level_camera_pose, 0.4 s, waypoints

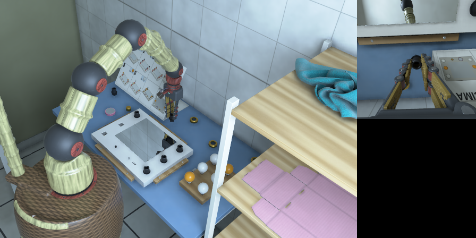R 26 1237 1440, 1 100 2, -69 -1 73, 23. Base. Camera 1307, 3 66 75, 100 -5 0
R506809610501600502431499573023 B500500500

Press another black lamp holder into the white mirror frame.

R467801602501600501410500544015
